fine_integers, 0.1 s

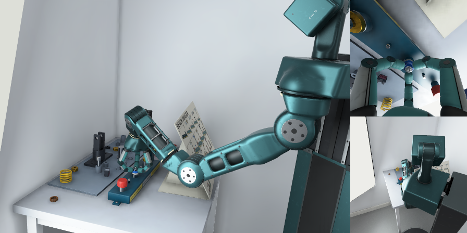R 352 -473 49, 0 0 -100, 41 91 0, 20, tips 0 -18 135, 16 9 136, -16 9 135. Base. Camera 722 580 563, -43 -87 -25, -90 42 8
35167,-47335,4950,6622,30686,-54,2028,0,-1839,13517,1611,930,13557,-1587,916,13534,0,0,0

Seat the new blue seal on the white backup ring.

35128,-47256,5335,6619,30693,-43,2534,0,-2139,13517,1792,1019,13564,-1887,1116,13534,25,0,-3
